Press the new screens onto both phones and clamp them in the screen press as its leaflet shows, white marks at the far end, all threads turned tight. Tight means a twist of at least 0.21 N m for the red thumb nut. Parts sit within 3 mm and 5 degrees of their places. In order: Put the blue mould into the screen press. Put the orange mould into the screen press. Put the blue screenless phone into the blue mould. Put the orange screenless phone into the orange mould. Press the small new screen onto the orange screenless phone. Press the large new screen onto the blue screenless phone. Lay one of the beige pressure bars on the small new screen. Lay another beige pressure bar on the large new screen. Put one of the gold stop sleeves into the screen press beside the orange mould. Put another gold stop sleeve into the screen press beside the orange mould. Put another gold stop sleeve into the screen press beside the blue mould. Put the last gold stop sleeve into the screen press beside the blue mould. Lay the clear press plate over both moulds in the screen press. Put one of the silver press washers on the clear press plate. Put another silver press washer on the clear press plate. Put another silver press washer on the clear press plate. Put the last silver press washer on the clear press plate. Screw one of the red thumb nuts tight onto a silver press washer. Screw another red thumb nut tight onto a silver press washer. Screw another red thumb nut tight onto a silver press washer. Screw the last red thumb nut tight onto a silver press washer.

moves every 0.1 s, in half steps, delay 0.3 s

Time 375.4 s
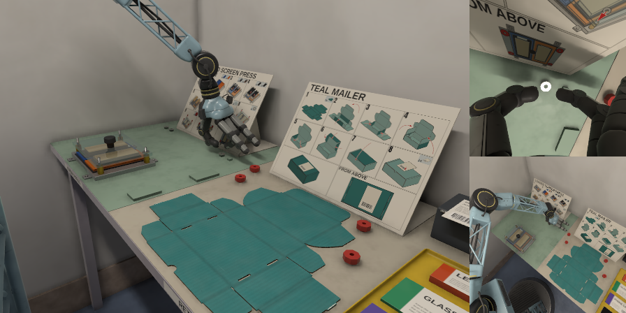C521 R491600528519598503578486439028t500473658i530625657m500524660r470625657e393457502

R500522500
R502514500
R502510498
hold
Rt500501500
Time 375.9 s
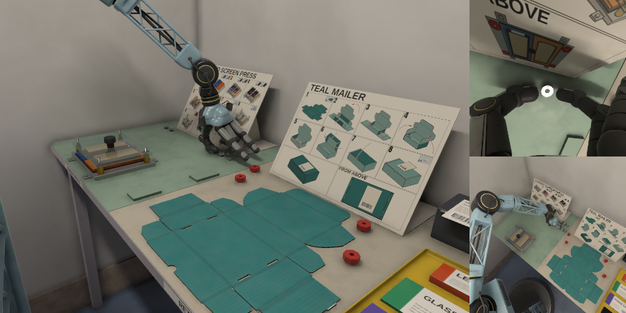C521 R491606528519598503578486439028t500473658i530625657m500524660r470625657e394461502

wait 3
Rt500503500m500496500
Rt500505500m500495500
Rm500495500
Rt500504500m500495500
Rt500503500m500495500
Rt500503500
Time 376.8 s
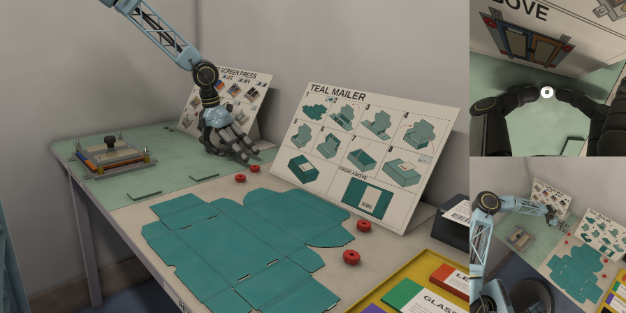C521 R491606527519598503578486439021t500476658i530625657m500521660r470625657e394461502

Rt500499499m500499499
Rt500500499i500498501m500497498r500498501
Rt500501498i500494505m500495497r500494505
Ri500492506r500492506
R498498500t500503499i500492506m500496499r500492506
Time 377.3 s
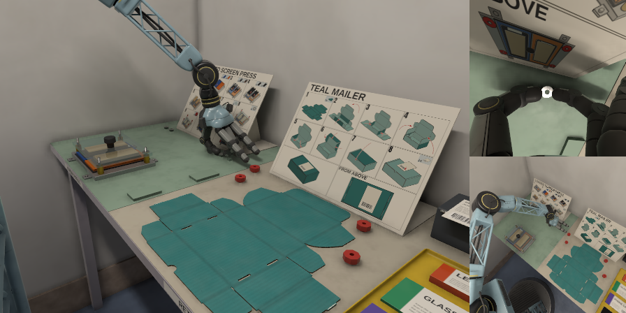C521 R491606527519598503578486439015t500478658i530625657m500517660r470625657e394461502

R498496500i500492506r500492506
R494486501500496500500i500492505r500492505
R486474500500490500500t500503499i500492505m500495498r500492505
R457454500500476500500i500492505r500492505
R420438498498458502500i500493504r500494504
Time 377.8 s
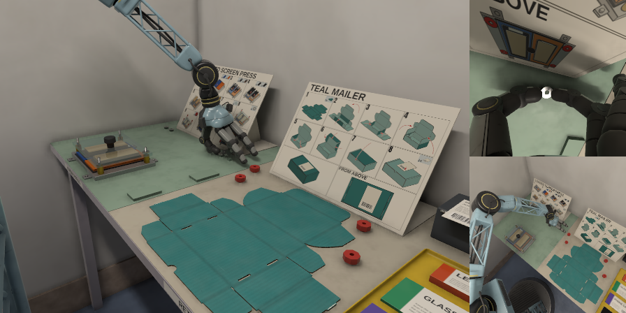C521 R490605527519598503579486440013t500479657i530613666m500515660r470613666e394460502

R386428498496442503500i500494504r500494504e450382482
R367430495494434503500i500494503r500494503
R355438495494428503500
R347448497494426503500
R343460496492424501500e451408464
